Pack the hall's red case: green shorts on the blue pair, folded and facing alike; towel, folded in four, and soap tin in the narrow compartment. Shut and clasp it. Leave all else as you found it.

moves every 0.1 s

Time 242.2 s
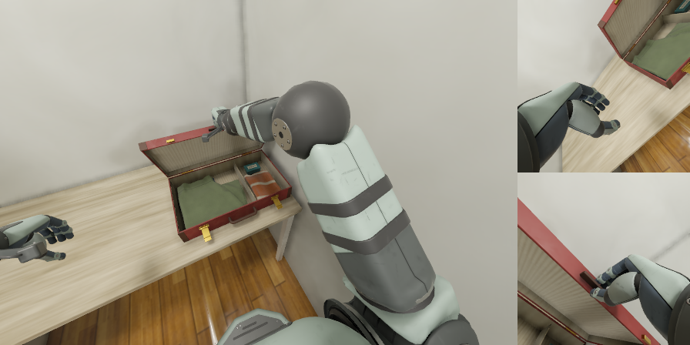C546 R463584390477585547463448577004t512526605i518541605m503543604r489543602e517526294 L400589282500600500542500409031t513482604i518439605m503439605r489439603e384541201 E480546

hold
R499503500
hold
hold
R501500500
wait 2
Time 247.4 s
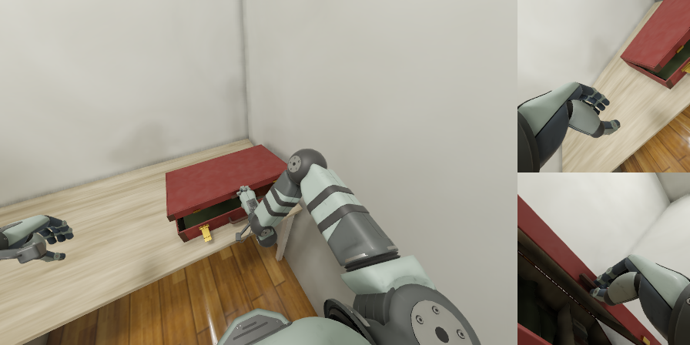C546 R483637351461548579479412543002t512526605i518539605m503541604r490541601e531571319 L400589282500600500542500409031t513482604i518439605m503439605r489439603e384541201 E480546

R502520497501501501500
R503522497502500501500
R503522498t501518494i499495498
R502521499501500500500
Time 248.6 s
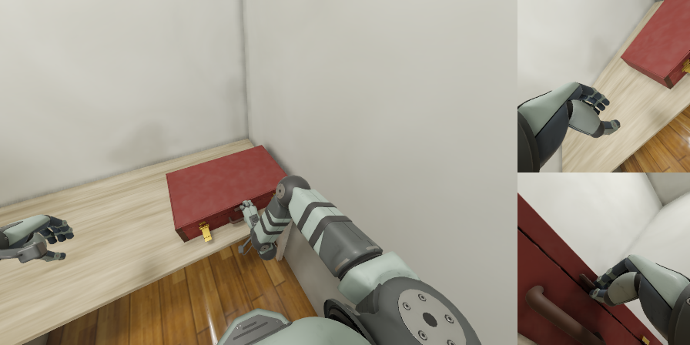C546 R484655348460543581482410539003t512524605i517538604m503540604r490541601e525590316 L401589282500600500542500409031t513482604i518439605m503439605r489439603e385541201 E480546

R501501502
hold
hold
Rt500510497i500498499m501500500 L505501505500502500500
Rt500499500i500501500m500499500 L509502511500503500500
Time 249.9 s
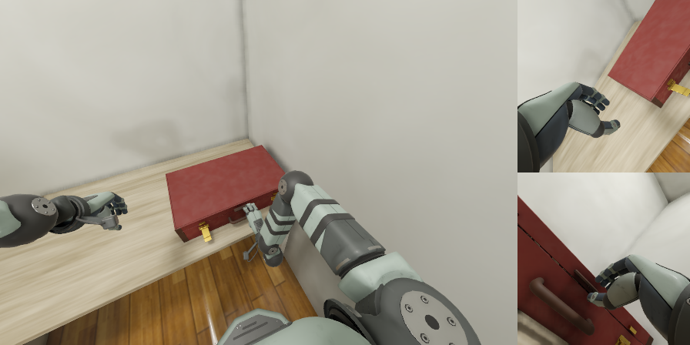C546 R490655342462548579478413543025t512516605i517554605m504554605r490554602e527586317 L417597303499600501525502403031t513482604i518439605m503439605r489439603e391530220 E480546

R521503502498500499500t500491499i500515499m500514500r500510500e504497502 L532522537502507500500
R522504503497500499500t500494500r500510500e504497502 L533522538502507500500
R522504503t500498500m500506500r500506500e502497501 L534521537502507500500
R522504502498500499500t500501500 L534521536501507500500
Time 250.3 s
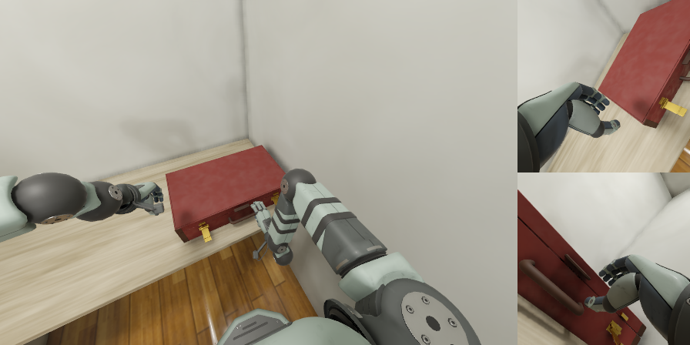C546 R499657343462551577477414546043t512510605i517565605m503565605r490565602e528585317 L431606318499600503515503401031t513482604i518439605m503439605r489439603e398529239 E480546

R521503501498500499500t500503500 L532522536501507500500
R521503501498501499500 L532522536502508500500
R521503502498501499500t500502500 L532522536502508500500e521519541
R520503502498500499500 L532522536501507500500e522521539
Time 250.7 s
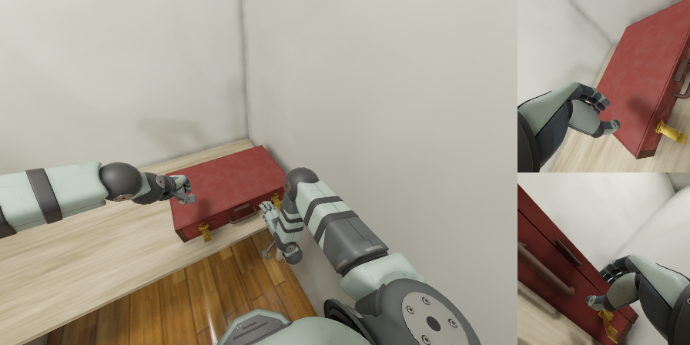C546 R507659344463554576476416549040t512513605i517566605m503566605r490566602e530585318 L445616334500600504505504400031t513482604i518439605m503439605r489439603e407534257 E480546

R520504504498500499500 L532524534501506500500
R519505504 L532526531501506500500
R519506505 L531528529502506500500
R519506505 L531528528502506500500
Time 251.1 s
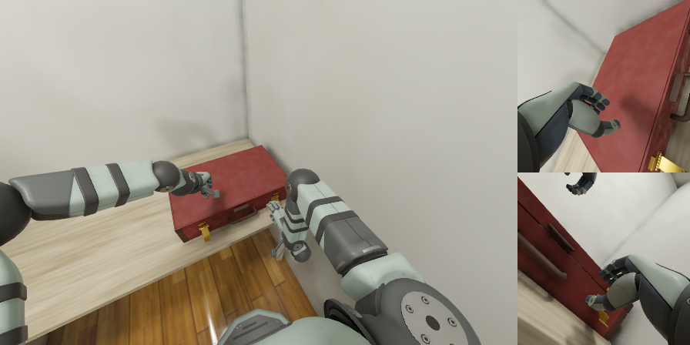C546 R515661346464556575475417550040t512513605i517566605m503566605r490566602e531586318 L458627347500600506496506400031t513482604i518439605m503439605r489439603e418543270 E480546

R519506505499500499500 L530528528501506500500
R518505505 L530528528501506500500
R518505505 L530528528501506500500
R518505505499500500500 L529528527501506500500
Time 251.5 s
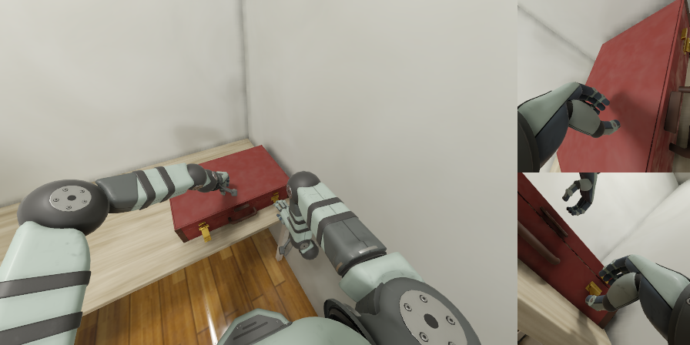C546 R523664348464557574475418551040t512513605i517566605m503566605r490566602e532588317 L471639359501600506487506401031t513482604i518439605m503439605r489439603e430554280 E480546

R518505505 L521530519
R517505505 L511530510
R511503502500501499500 L503520503
hold
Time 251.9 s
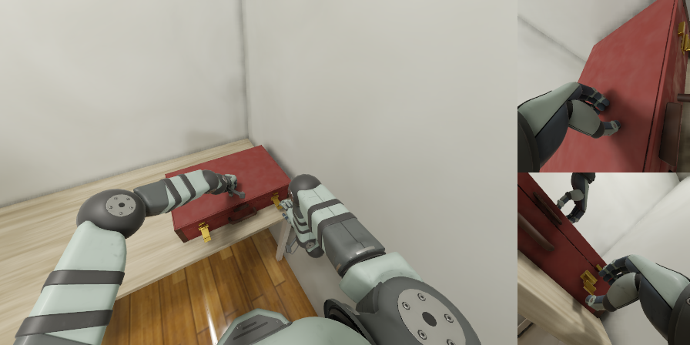C546 R528666350464558573474418552040t512513605i517566605m503566605r490566602e533591317 L476648364501600507485507401032t513483604i518439605m503439605r489439603e438565284 E480546

hold
hold
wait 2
R499499499
R498499499 Lt500499501
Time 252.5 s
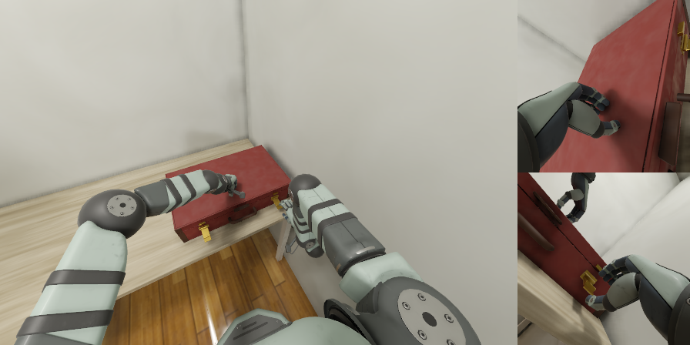C546 R528666350465558574474418552040t512513605i517566605m503566605r490566602e533591318 L476648364501600507485507401031t513482604i518439605m503439605r489439603e439565284 E480546

R498499499
hold
hold
hold
R499504504499499500500 L498504498
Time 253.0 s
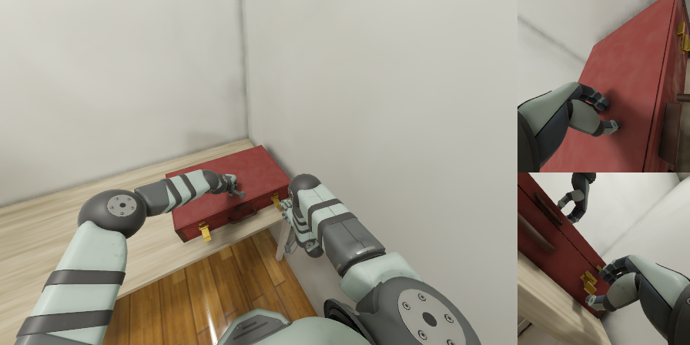C546 R528665350465558574474418552040t512513605i517566605m503566605r490566602e533590318 L476648364501600507485507401031t513482605i518439605m503439605r489439603e439565285 E480546

R498509509498499499500 L498505498t500499500
R495509514
R494505516499500500500 L498506498
R493502516
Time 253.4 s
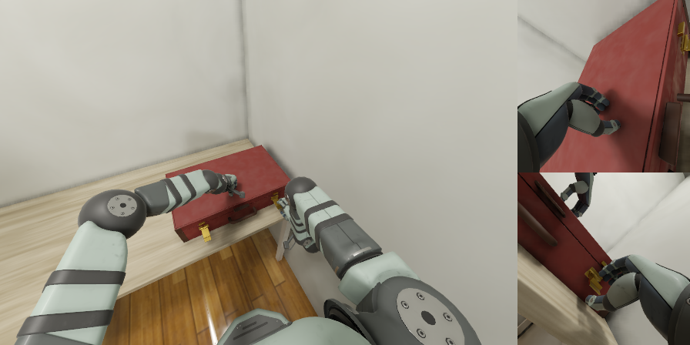C546 R526668355464559572473419553040t512513605i517566605m503566605r490566602e530592317 L475648364501600507485507401031t513482605i518439605m503439605r489439603e439565285 E480546

R493500515
R494495511 Lt500499499
R496490507
R498488502
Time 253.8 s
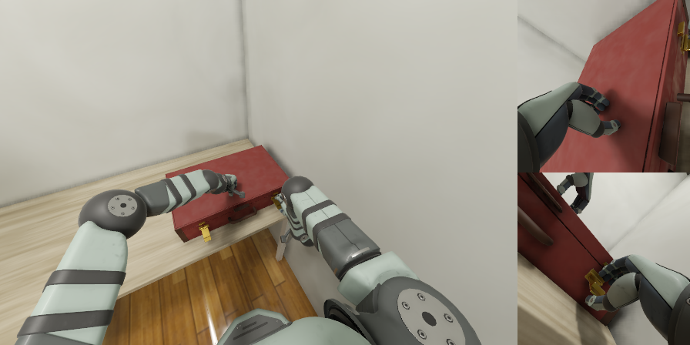C546 R524667360464560572474420553040t512513605i517566605m503566605r490566602e528591317 L475649364501600507485507401031t513482604i518439605m503439605r489439603e439566285 E480546

R500487498
R501487496
R501487497
R500487499t501501500 Lt499498501
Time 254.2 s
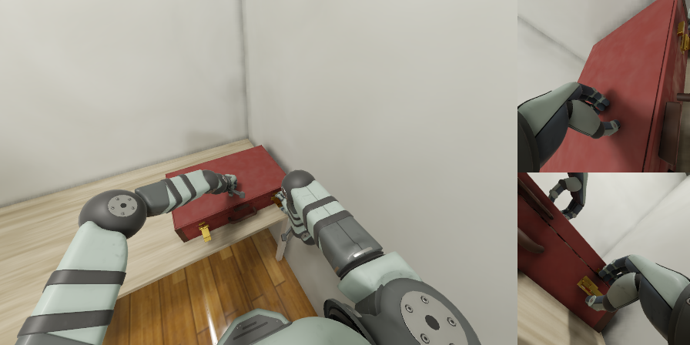C546 R524662360464560572474420553041t512512605i517566605m503566605r490566602e528586317 L475649364501600507485507401031t513482604i518439605m503439605r489439603e439566285 E480546

R499486500
R498486501
R498487503
R497488505
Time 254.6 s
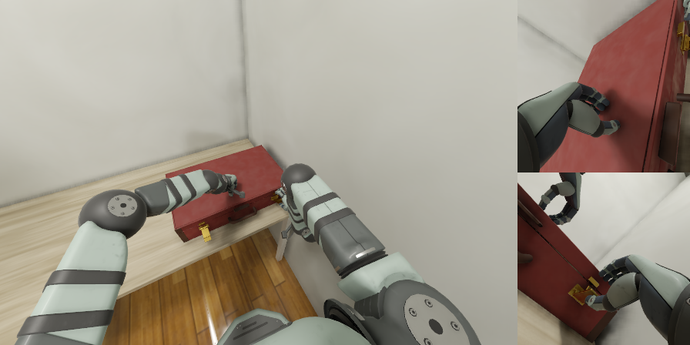C546 R524656361464559572474420553041t513512605i517566605m503566605r490566602e527580318 L476648364501600507485507401031t513482605i518439605m503439605r489439603e439566285 E480546

R496489505t500502500
R496490506
R496492506
R496493506
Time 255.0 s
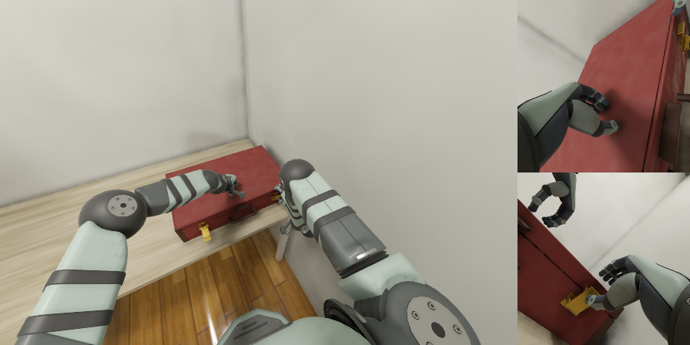C546 R523653363464559572474420553040t513513605i517566605m503566605r490566602e525577318 L476648364501600507485507401031t513482605i518439605m503439605r489439603e439566285 E480546

R497494505
hold
R499499501
hold
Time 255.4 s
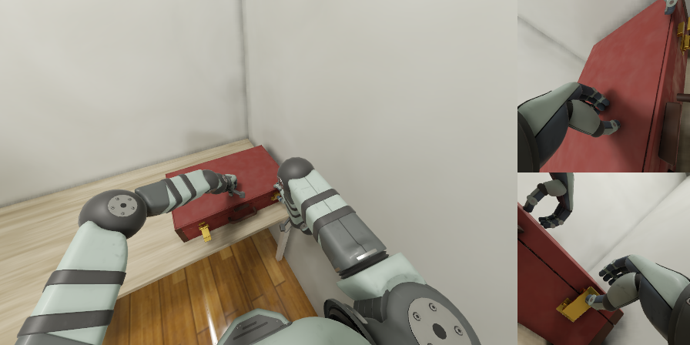C546 R522651364464559572474420553040t513513605i517566605m503566605r490566602e524575317 L476648364501600507485507401031t513482605i518439605m503439605r489439603e439566285 E480546

hold
Rt499500499
hold
R499499502
R498498504t500500501
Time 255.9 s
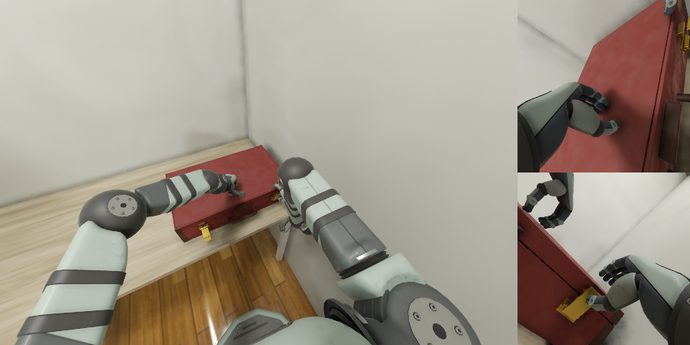C546 R522651365464559572474420553040t512513604i517566605m503566605r490566602e524575317 L476648364501600507485507401031t513482605i518439605m503439605r489439603e439566285 E480546

R497497505
R497498504
R497499504
R498499503
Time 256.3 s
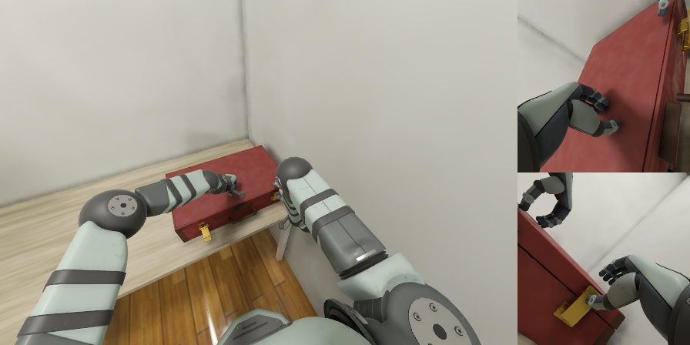C546 R521650367464560572474420553040t512513605i517566605m503566605r490566602e523575317 L476648364501600507485507401031t513482605i518439605m503439605r489439603e439566285 E480546

R498499503t500500499
R498500504
hold
Rt501503500
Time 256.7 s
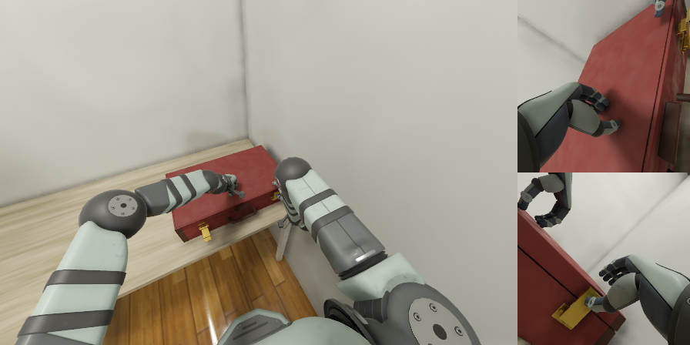C546 R521650368464560572474420553043t512510604i517566605m503566605r490566602e523575317 L475648364501600507485507401031t512482605i518439605m503439605r489439603e439566285 E480546

Rt501504500
Rt501505500
R498500502
R498500503t500506500 L498506499t500499499
R497500504 L498507499
R497499505t501507500
R496499506 L498507499t500499500
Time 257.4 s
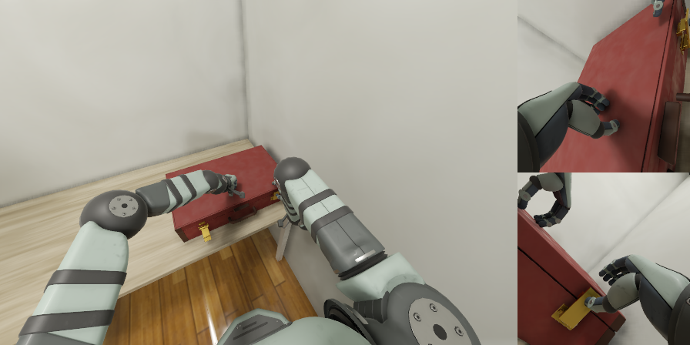C546 R520650368464560572473420554044t513509604i517566605m503566605r490566602e522574317 L475649365501600507485507401031t512482604i518439605m503439605r489439603e439566286 E480546

Rt501509500
hold
Rt501511500 Lt500500501
Rt501512500
hold
R496500506t501513500 L499508499t500500501
R496500507
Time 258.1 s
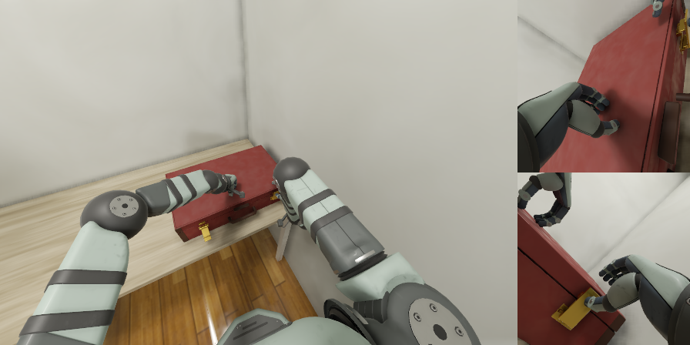C546 R520650369465560571473420554043t513510605i517566605m503566605r490566602e521574317 L475649365501600507485507401030t512481604i518439605m503439605r489439603e439566286 E480546

R495499508t501514499 L498509498
R495499508 Lt501501501
R495500508 Lt501502501
R495500507t501515498
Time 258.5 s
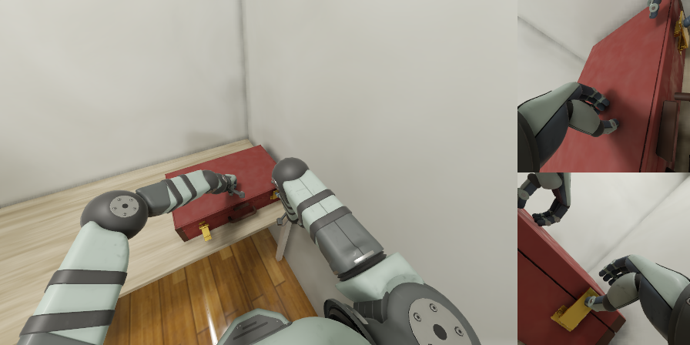C546 R519650370465561571473420554042t512511605i517566605m503566605r490566602e521574317 L475649365501600507485507401028t512479604i518439605m503439605r489439603e439566286 E480546

Lt501504501
Rt502515498 L499509498t502505501
hold
Lt502506502
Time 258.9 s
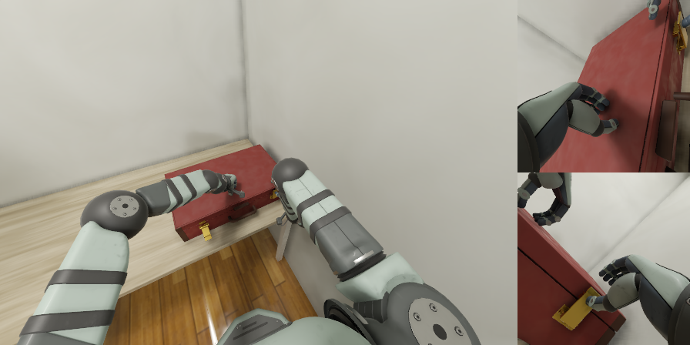C546 R519650370465561571473420554041t511512605i517566605m503566605r490566602e521575316 L475649365501600507485507401028t512479604i518439605m503439605r489439603e439566286 E480546

Rt503514498 Lt502507502
Rt503514498
R499498498 Lt503508501
R502498491t504515498
R505495487 L499510496t503509501
